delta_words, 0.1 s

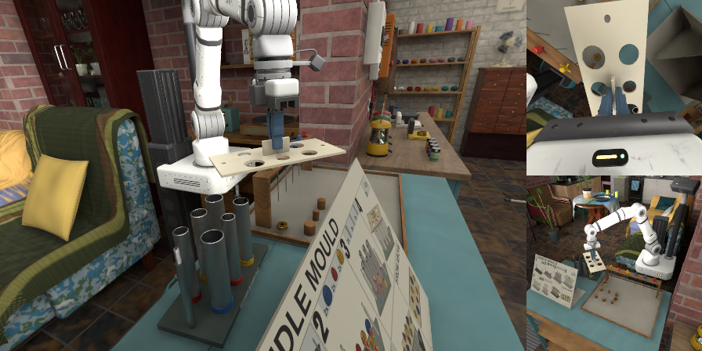R 19 144 511, 0 100 0, 37 0 -93, 5. Base. Camera 416, -2 39 92, 100 5 0

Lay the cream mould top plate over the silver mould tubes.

R left 24 up 8 near 18 ccw 10 close 5 B500500500
